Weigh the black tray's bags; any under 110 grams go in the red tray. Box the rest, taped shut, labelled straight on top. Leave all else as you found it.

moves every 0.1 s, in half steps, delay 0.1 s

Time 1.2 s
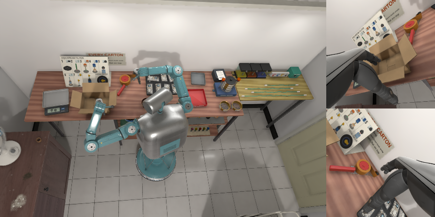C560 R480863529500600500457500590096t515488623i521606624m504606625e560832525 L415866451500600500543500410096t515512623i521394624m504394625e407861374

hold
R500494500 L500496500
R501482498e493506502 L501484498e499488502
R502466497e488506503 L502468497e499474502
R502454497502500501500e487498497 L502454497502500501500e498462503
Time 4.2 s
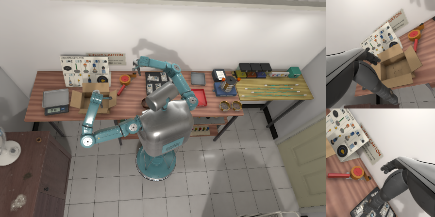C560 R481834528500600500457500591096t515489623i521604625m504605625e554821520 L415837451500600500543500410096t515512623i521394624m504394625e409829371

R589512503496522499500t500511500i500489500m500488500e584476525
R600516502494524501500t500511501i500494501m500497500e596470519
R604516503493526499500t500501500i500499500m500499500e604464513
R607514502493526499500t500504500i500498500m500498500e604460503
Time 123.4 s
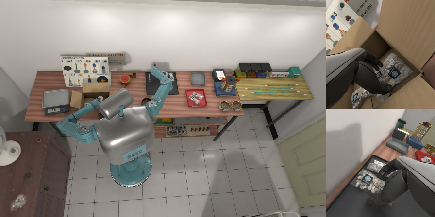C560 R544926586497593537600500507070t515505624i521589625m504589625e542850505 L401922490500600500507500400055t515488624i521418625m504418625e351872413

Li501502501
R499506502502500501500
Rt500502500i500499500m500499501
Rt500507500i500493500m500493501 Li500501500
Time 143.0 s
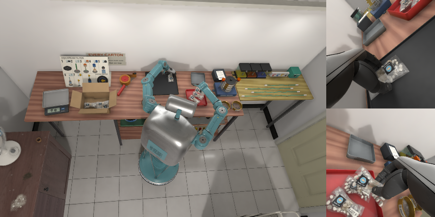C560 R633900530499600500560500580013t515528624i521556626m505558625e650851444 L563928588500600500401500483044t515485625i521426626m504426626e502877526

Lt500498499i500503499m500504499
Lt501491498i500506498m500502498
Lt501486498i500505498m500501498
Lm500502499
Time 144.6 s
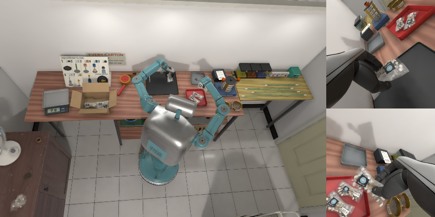C560 R635879529499600500562500579013t515528624i521556626m505558625e650840443 L556905571500600501401500483031t516480624i521434625m504434625e482871523

L469440423
L469440423
L469440420
L467440421
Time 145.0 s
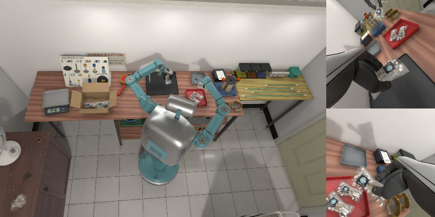C560 R635879529499600500562500579013t515528624i521556626m505558625e650839443 L550893554500600501401500483031t516480624i521434625m504434625e469864517

L469440423
L469440423
L471442427
R500498500 L473446434
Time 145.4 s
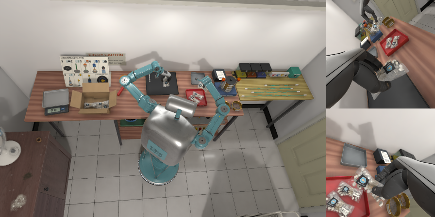C560 R635879529499600500562500579013t515528624i521556626m505558625e650839443 L543880537500600501401500483031t516480624i521434625m504434625e458856510

L478458447
L485472463
L494486482
hold
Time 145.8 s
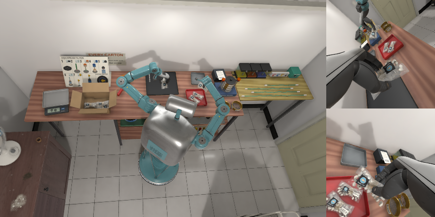C560 R635879529499600500562500579013t515528624i521556626m505558625e650839443 L539872527500600500401500483031t516480624i521434625m504434625e453851504

L500498500
hold
hold
B499503504
B495509514
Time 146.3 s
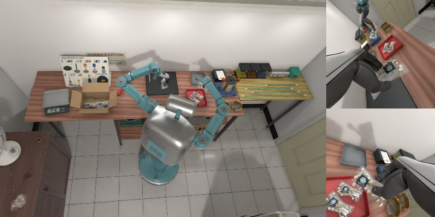C560 R635879529499600500561500579013t515528624i521556626m505558625e650839443 L539872527500600500401500483031t516480624i521434625m504434625e452851504

B490517529
B485526543
B481533555
B477538563
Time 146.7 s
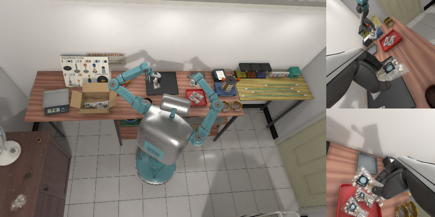C560 R611879539499600500553500585013t515528624i521556626m505558625e638839452 L516872527500600500404500473031t516480624i521434625m504434625e436851497

B475540568
R500498497501500498500 B475541569
B476539566
B479535560
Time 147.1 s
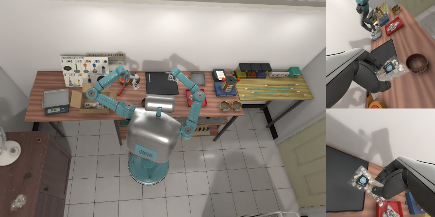C560 R566879549500600500536500593013t515528624i521556626m505558625e605839471 L475872520500600500410500455031t516480624i521434625m504434625e399851473

B482530551
B486523539
B491515525
B497507512
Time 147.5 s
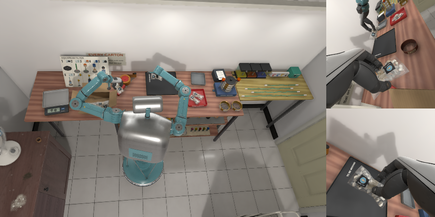C560 R526879551500600500521500598013t515528624i521556626m505558625e578839480 L441872508500600500419500442031t516480624i521434625m504434625e373851449

B500506509
B500513519
B499524534
B499535548
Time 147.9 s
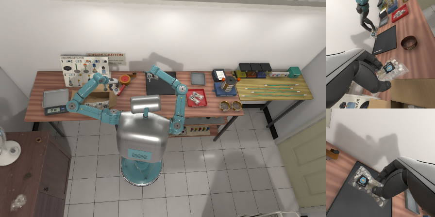C560 R513879553499600500515500599013t515528624i521556626m505558625e570839484 L430872504499600500423499437031t516480624i521434625m504434625e367851443

B498543559
R497500500 B497548566
B496550569
B496549568
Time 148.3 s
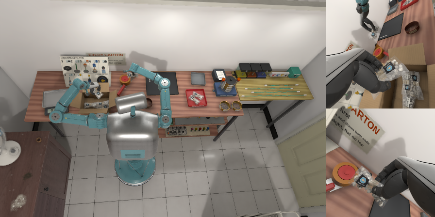C560 R470879554500600500499500600013t515528624i521556626m505558625e536839496 L397872493500600500434500425031t516480624i521434625m504434625e343851421

B497545564
B497540557
B498532546
B499523533
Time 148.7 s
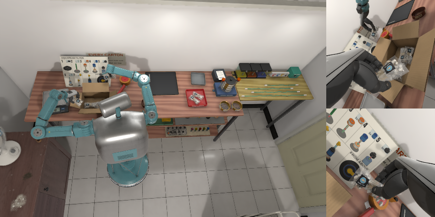C560 R414879545500600500477500597013t515528624i521556626m505558625e495839502 L356872469500600500452500412031t516480624i521434625m504434625e322851390

B499513518
B501505508
B504507512
B508516526
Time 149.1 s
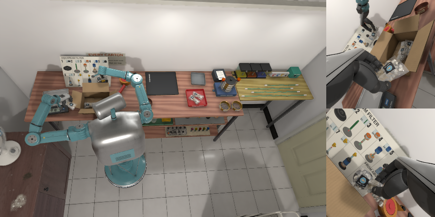C560 R401879541500600500472500596013t515528624i521556626m505558625e481839502 L347872462500600500457500410031t516480624i521434625m504434625e316851378

B512526542
B515535554
B517541562
B519544567
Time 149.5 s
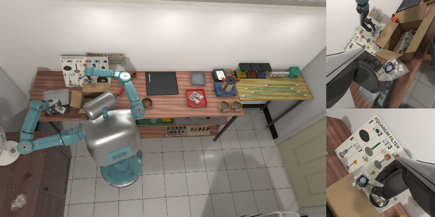C560 R368879533500600500459500591013t515528624i521556626m505558625e457839506 L325872448500600500470500405031t516480624i521434625m504434625e307851363

B519544570
B518543568
B516539562
B514533553
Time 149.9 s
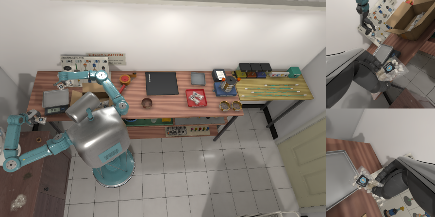C560 R319879513500600500440500580013t515528624i521556626m505558625e412839506 L296872421500600500490500400031t516480624i521434625m504434625e296851334

B512526542
B508518528
B504508513
hold
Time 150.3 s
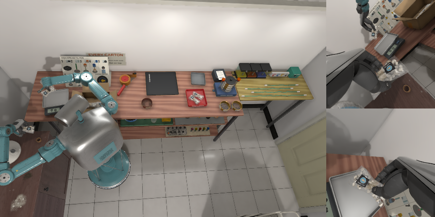C560 R295879498500600500431500573013t515528624i521556626m505558625e384839500 L282872403500600500502500400031t516480624i521434625m504434625e292851315

hold
hold
hold
hold
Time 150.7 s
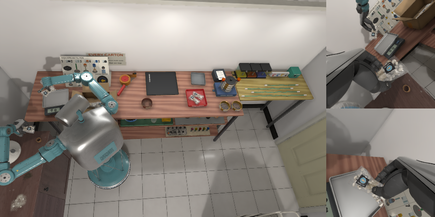C560 R296879498500600500431500573013t515528624i521556626m505558625e383839500 L283872404500600500502500400031t516480624i521434625m504434625e293851314

hold
R502518501 L502514501
R502540501 L502534501
R504566501 L502558501
